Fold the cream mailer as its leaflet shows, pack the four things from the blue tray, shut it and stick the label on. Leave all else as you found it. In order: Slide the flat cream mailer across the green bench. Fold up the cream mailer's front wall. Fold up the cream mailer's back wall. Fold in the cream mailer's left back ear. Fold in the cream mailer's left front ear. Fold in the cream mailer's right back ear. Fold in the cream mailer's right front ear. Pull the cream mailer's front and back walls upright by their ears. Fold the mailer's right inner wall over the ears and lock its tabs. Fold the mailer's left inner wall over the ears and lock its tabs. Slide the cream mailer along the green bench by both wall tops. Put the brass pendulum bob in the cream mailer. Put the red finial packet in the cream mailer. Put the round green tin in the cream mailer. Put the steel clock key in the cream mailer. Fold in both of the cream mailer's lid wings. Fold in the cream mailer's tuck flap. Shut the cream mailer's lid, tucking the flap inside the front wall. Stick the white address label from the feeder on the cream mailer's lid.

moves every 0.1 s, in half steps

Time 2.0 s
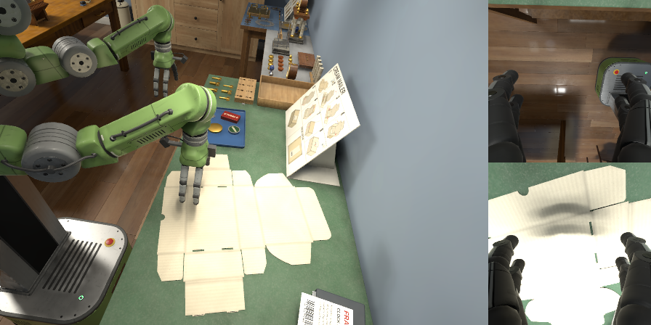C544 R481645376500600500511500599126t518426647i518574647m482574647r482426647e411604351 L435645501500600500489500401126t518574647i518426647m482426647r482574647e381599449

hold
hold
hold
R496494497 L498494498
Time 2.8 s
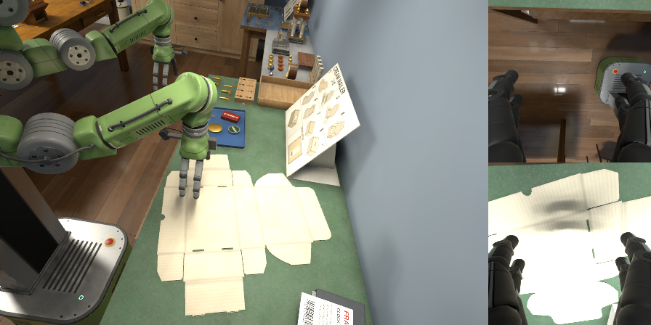C544 R481638376500600500511500599126t518426647i518574647m482574647r482426647e411598351 L435638501500600500489500401126t518574647i518426647m482426647r482574647e381593449

R496478497e502478500 L498476498e502476502
Le504492503
hold
hold
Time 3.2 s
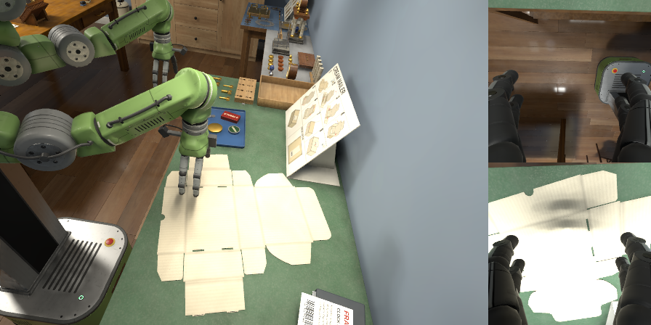C544 R481637376500600500511500599126t518426647i518574647m482574647r482426647e411596351 L435637501500600500489500401126t518574647i518426647m482426647r482574647e381590449

hold
R502498488496496497500 L499498494500502500500t500499500i500501500m500501500r500499500
R530494444480478485500t500506500i500494500m500494500r500506500e502496500 L514498480503516496500t500494500i500506500m500506500r500494500e505518493
R562490399460460471500t500512500i500489500m500489500r500511500e501496494 L528498464505532495500t500489500i500512500m500512500r500488500e508534487
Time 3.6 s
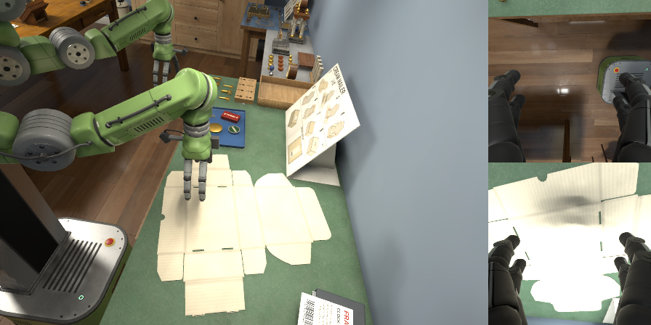C544 R486636368508599490500510599123t518430647i518570647m482570647r482431647e411595351 L438637499501600501481501402123t518570647i518431647m482431647r482569647e381592448

R577482379450452469500t500511500i500489500m500489500r500511500e497496493 L536500455507540495500t500489500i500511500m500511500r500489500e509538485
R579474379444450472500t500509499i500489499m500489499r500510499 L538500454507540493500t500491500i500511500m500511500r500489500
R576464387439450478500t500506500i500489500m500489500r500511500 L538500456505540493500t500494500i500511500m500511500r500489500
R570456398436450481500t500505500i500489500m500489500r500511500 L538498458505540495500t500495500i500511500m500511500r500489500
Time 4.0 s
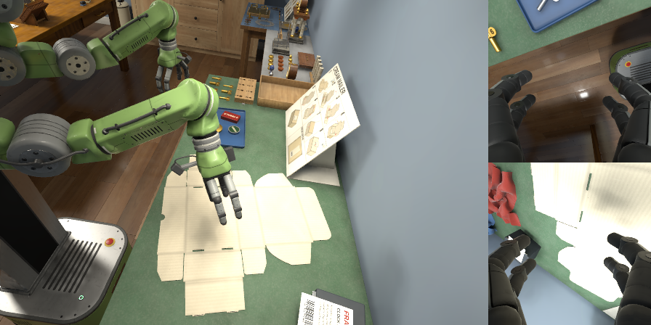C544 R504630342534585459471551581096t518442647i518555647m482555647r482445647e411596347 L447637489506600505453508412096t518558647i518446647m482446647r482554647e382598444

R568446412434450485500t500505500i500488500m500488500r500512500 L536500457505540495500t500495500i500511500m500511500r500489500
R564440424431450488500t500507500i500489500m500489500r500511500 L536500457505540493500t500493500i500511500m500511500r500489500
R559438437428452494500t500508500i500488500m500488500r500511500 L538500456505540493500t500492500i500511500m500511500r500489500
R555442450425454500500t500509500i500488500m500488500r500512500 L538498456505540493500t500491500i500511500m500511500r500489500
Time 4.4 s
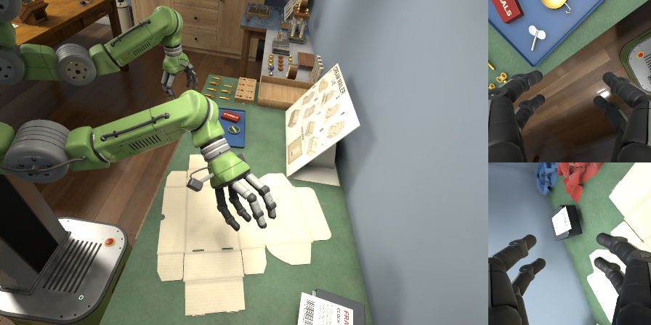C544 R519617326556556439452582531073t518451647i518540647m482540647r482459647e410598345 L455637480512599507429514431073t518549647i518459647m482459647r482541647e383601441

R552448466424454503500t500509500i500488500m500488500r500512500 L538500458505540493500t500491500i500512500m500512500r500488500
R548452482422454505500t500509500i500488500m500488500r500512500 L536500457505540493500t500491500i500512500m500512500r500488500
R545460497421456509500t500509500i500488500m500488500r500512500 L536500457507540495500t500492500i500512500m500512500r500488500
R543470509419456513500t500512500i500488500m500487500r500513500 L535500459509538495500t500489500i500513500m500513500r500487500
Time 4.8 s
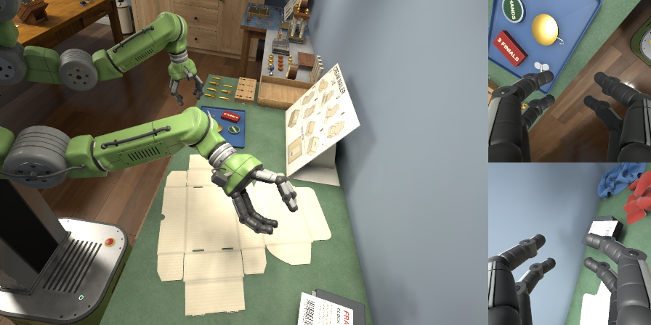C544 R530606324574525438446577466047t518463647i518526647m482526647r482473647e409601344 L464638471518598507412519456048t518537647i518473647m482473647r482527647e386604439

R543478523418456515500t500512500i500487500m500487500r500513500 L535500459509538493500t500488500i500513500m500513500r500487500
R539486533422460515500t500512500i500494500m500494500r500506500 L533502461507536495500t500487500i500506500m500506500r500494500
R522492524450474508500t500513500i500495500m500495500r500506500 L521500473505524497500t500487500i500506500m500506500r500494500
R505498509t500507499i500498499m500498499r500502499 Lt500493499i500503499m500503499r500497499
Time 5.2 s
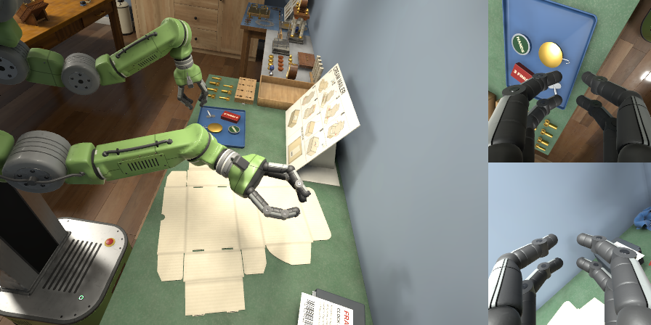C544 R538604329586507449453548426021t518480647i518517647m482516647r482483647e408603343 L470638465522597507406524477021t518521647i518483647m482483647r482517647e388606437

Rt500508497i500484494m500484494r500516494 Lt500491496i500516494m500516494r500484494
R496496499500500500500t500502500i500499500m500499500r500501500 Lt500497500i500501500m500501500r500499500
Rt500503500i500496499m500496499r500504499 Lt500497500i500504499m500504499r500496499
Rt500513495i500486493m500486493r500515493 Lt500488496i500514493m500514493r500486493
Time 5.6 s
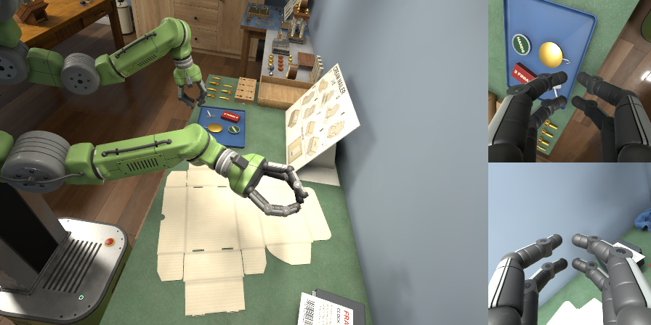C544 R537603329586507450453548426009t518485646i518510645m482509645r482490645e408603343 L470638465523597507406524477008t518515646i518490645m482490645r482510645e388606437

Rt500501500i500504501m500504501r500496501 Lt500499500i500496501m500496501r500504501
Rt500497502 Lt500503502
Rm500508503 L496498497t500505503
R494496497 L494496497
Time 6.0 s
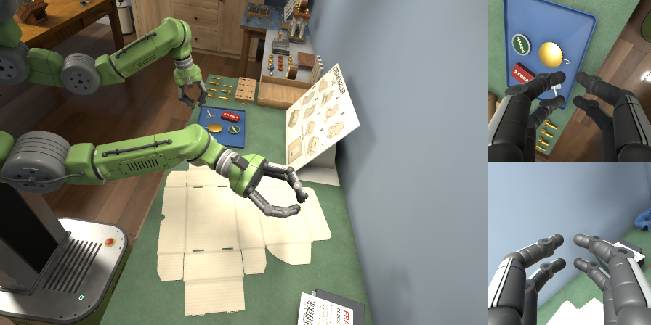C544 R538604329586507450453548426013t518485646i518514646m482514646r482486646e408603343 L470638465523597507406524477012t518515647i518486646m482486646r482514646e388606437

Ri500502501
hold
hold
R514502525466482507500 L515500482502516498500
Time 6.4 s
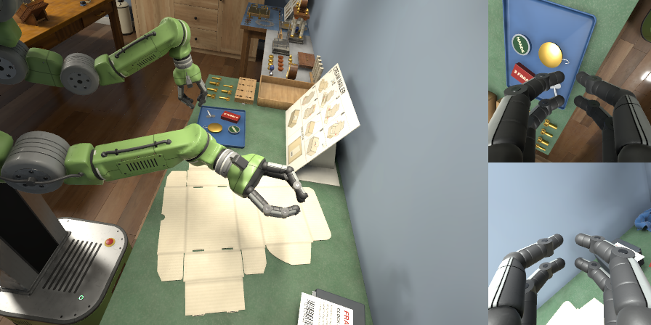C544 R538603330587505451454546424014t518485646i518515647m482514646r482485646e408604343 L470638464523597507405524478013t518515647i518486646m482486646r482514646e387606437

R528506551431466515500 L530502465507534495500
R529516566418460517500 L535504459511540496500
R526522573416458516500 L533504459513538496500
R519528578416456514500 L533506461515538496500
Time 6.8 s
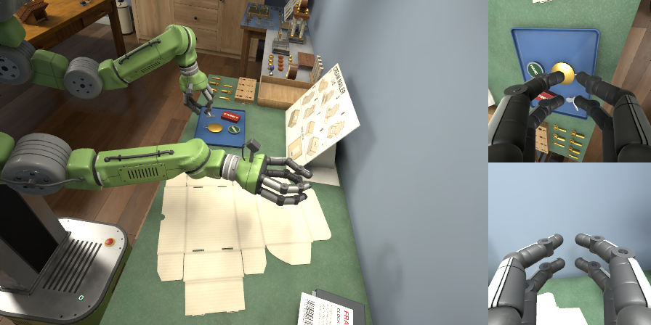C544 R545607346597496478478486403014t518485646i518515647m482514646r482485646e408604342 L478639456527596508404527508013t518515647i518486646m482485646r482514646e391608435

R513528581419456511500 L533504461515538494500
R505530580420456507500 L531506461513538496500
R497528577418454504500 L531506461513538496500
R490528569415454500500 L533506461515540494500
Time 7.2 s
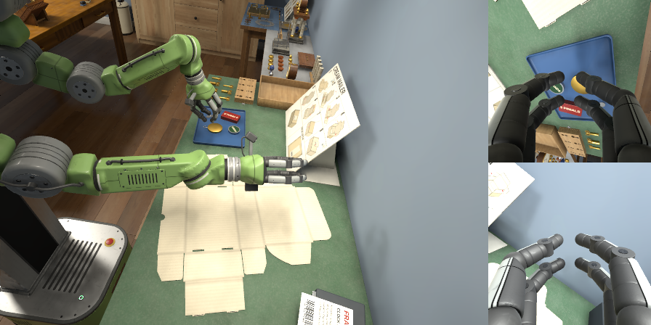C544 R546613364599498513508432427014t518485646i518515647m482514646r482485646e409605341 L486641448532594509411527538013t518515647i518486646m482485646r482514646e394610432

R484526560413456498500 L533506461515538494500
R481528543408458495500 L533506461515538496500
R478532523406458492500 L531508463515538496500
R478540498406460492500 L531508463517538495500
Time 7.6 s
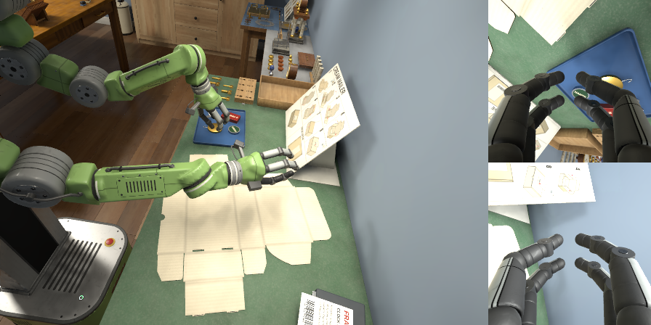C544 R543622373591512539517402490014t518485646i518515647m482514646r482485646e409609338 L494643440537592510427523565013t518515647i518486646m482485646r482514646e397611430

R481540481412464493500 L528506466515534494500
R487526484444476497500 L516504476509520497500
R493506493
hold
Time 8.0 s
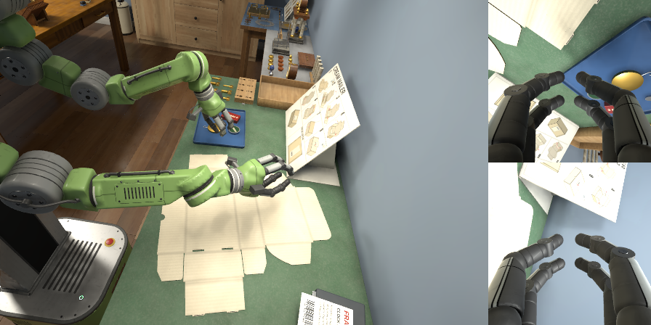C544 R541627370586524545514404525014t518485646i518515647m482514646r482485646e410608335 L497644436540591510436520574013t518515647i518486646m482485646r482514646e399612428

R496496499500500500500 L496498501500500498500
hold
L498498500
R496500489496498501500 L501498496500504500500
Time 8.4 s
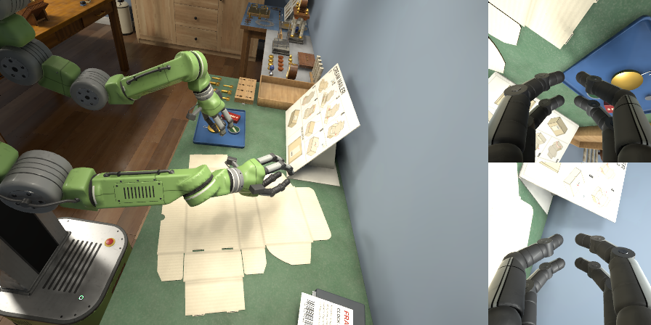C544 R541627370586525545514404526014t518485646i518515647m482514646r482485646e410609335 L497644436541591510437520575013t518515647i518486646m482485646r482514646e398612428

R484516440466484507500 L513502484506516499500
R472532390433470513500 L525506470512530498500
R464542362418464519500 L531506463517536497500
R465542358415464520500 L531508463517538495500
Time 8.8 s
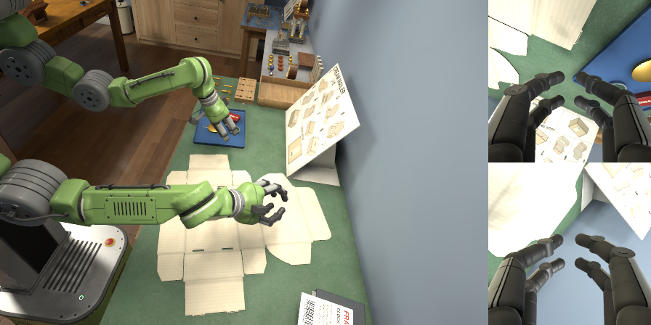C544 R536634351575549544513424564014t518485646i518515647m482515646r482485646e411606326 L502645431543590509452514586013t518515647i518486646m482485646r482514646e401612426

R465544360413462520500 L531508463515538494500
R464542362413462520500 L532508465515536494500
R464544364413464522500 L532508465517538497500
R464542374417466521500 L528506468515536496500
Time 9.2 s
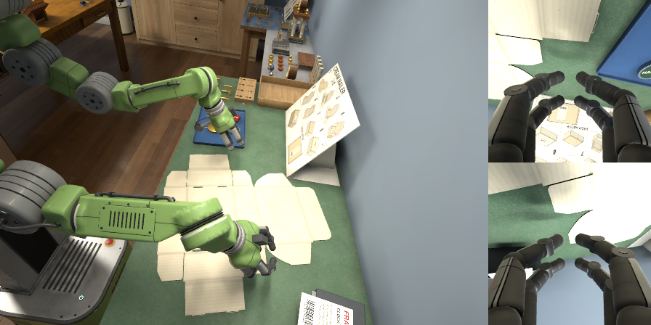C544 R527646317554583516494485599014t518485646i518515647m482514646r482485646e416599319 L510648422548587507482502598013t518515647i518486646m482485646r482514646e405612424

R475524421447478513500 L515502480509522495500
R489506472 L503498492
hold
R496498501 L498498502
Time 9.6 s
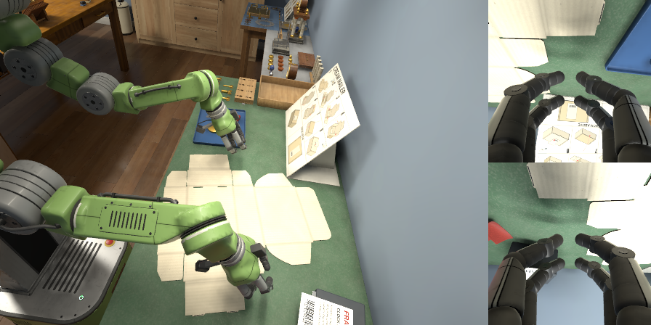C544 R525648310550586507488499599014t518485646i518515647m482514646r482485646e417597318 L512648420550586506488500599013t518515647i518486646m482485646r482514646e405612423

hold
hold
R498500502 L498498502
R497500504 L498498502
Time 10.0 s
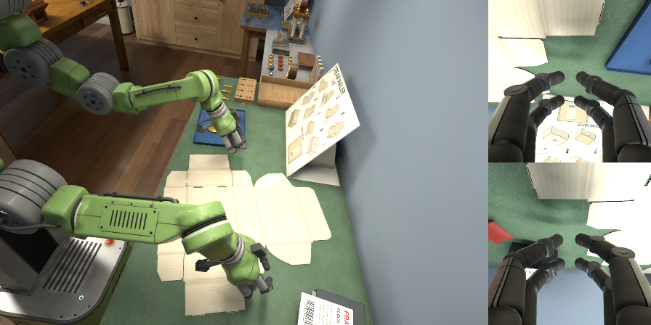C544 R525648310550587506488500599014t518485646i518515647m482514646r482485646e417597318 L512648421550586506488500599013t518515647i518486646m482485646r482514646e405612423

L498498502
hold
hold
hold
R497526495 L496526497
